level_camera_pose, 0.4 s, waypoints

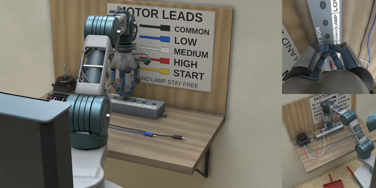R -60 646 1660, 0 100 -1, -97 0 -26, 5, tips 0 -10 157, 10 0 157, 0 14 157, -14 0 157. Camera 719, 0 37 93, 100 0 0
R485661665500600499403500474005t500500500i500500500m500500500r500500500

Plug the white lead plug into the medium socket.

R485662665500600499403500474000t500521486i469500477m500468478r532500478
